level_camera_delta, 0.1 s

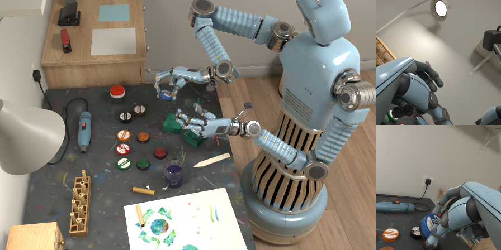R -38 1022 1094, -36 91 -23, -86 -22 47, 45, tips 16 60 127, 26 121 128, 6 121 127, -10 65 58, -22 63 51. L 39 1014 999, -71 -9 70, 65 29 70, 80, tips 16 -41 128, 26 -137 128, 7 -137 127, -10 -63 72, -21 -61 63. Camera 1216, 3 74 67, 100 -4 0

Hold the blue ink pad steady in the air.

R508487502497510501485t503531494i498477496m500478494r500501500l501500500 L485519527499503502501t500499500i500499500m500500500r500500500l501500500
